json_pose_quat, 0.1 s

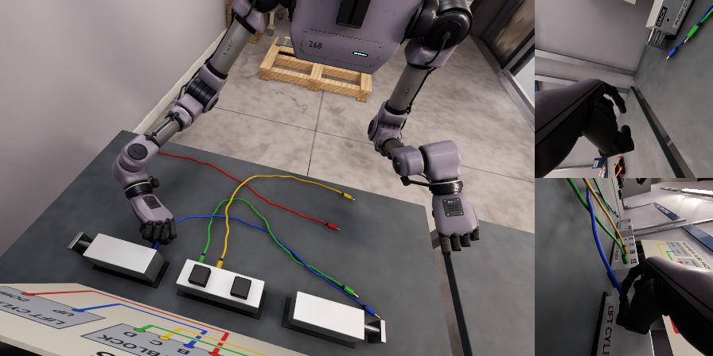R 601 -343 52, 70 10 -71, 13 96 26, 2, tips 14 33 108, 22 56 109, 5 45 63, -12 43 56, -28 40 50. L 432 384 163, 16 59 -79, -99 8 -14, 11, tips 16 -28 109, 23 -65 109, 5 -43 74, -11 -40 66, -27 -38 60. Base. Camera 780 -50 700, -60 -8 -79, -24 97 9
{"right": {"position": [0.601, -0.343, 0.052], "rotation": [0.371, 0.110, 0.917, 0.097], "gripper": 0.002, "thumb": [0.014, 0.033, 0.108], "index": [0.022, 0.056, 0.109], "middle": [0.005, 0.045, 0.063], "ring": [-0.012, 0.043, 0.056], "little": [-0.028, 0.040, 0.050]}, "left": {"position": [0.432, 0.384, 0.163], "rotation": [0.279, -0.656, 0.681, 0.167], "gripper": 0.011, "thumb": [0.016, -0.028, 0.109], "index": [0.023, -0.065, 0.109], "middle": [0.005, -0.043, 0.074], "ring": [-0.011, -0.040, 0.066], "little": [-0.027, -0.038, 0.060]}, "base": [0.000, 0.000, 0.000]}

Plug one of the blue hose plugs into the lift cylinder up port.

{"right": {"position": [0.605, -0.343, 0.054], "rotation": [0.374, 0.109, 0.916, 0.098], "gripper": 0.000, "thumb": [0.019, 0.056, 0.096], "index": [0.020, 0.036, 0.093], "little": [-0.027, 0.040, 0.051]}, "left": {"position": [0.433, 0.384, 0.163], "index": [0.022, -0.065, 0.109], "little": [-0.027, -0.037, 0.060]}}
